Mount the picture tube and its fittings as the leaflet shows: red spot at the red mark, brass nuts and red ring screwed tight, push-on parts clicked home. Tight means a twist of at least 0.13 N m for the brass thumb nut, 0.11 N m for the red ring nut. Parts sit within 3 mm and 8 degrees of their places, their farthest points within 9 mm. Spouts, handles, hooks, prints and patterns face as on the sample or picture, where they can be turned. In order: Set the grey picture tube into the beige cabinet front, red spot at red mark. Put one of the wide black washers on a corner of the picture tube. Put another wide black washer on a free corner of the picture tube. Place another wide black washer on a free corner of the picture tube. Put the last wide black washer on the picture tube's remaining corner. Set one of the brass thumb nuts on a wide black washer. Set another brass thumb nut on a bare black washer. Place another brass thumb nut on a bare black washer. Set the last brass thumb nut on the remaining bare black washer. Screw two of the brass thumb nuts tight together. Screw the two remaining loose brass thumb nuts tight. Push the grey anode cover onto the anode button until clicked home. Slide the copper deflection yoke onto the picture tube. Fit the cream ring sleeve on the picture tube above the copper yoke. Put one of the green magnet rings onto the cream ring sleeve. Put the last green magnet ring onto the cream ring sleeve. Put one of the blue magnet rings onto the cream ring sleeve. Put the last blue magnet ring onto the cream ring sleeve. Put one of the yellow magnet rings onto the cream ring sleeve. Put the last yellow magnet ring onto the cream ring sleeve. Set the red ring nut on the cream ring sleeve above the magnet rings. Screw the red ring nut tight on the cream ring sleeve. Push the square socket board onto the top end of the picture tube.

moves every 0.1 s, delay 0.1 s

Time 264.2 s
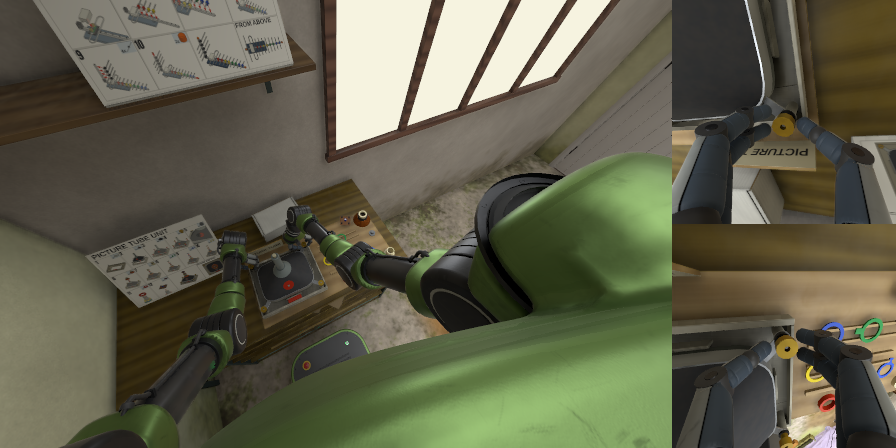C558 R465736367519597514579477556027t500477646i512522647m488521646e517644305 L409736341523597506406523476028t500523645i512478647m488479646e435646264

R502499497499433500500 L502499497500433500500
R503499498499433500500 L502499497500433500500
R503499498499433500500 L502498498499433500500
R503499499499432500500 L502499497499432500500
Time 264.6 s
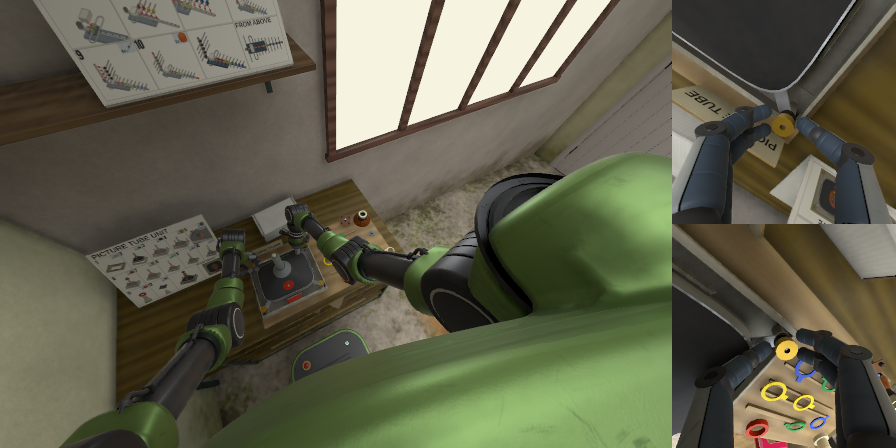C558 R465736366503597523511477597027t500478646i512522647m488521646e514641308 L409736341511597521455524414028t500523645i512478647m488479646e433644267

R503498499499432500500 L503499498499432500500
R503499499500433499500 L503499498500433500500
R503498499500433499500 L503499499500433500500
R502498500500433499500 L503499499500433500500
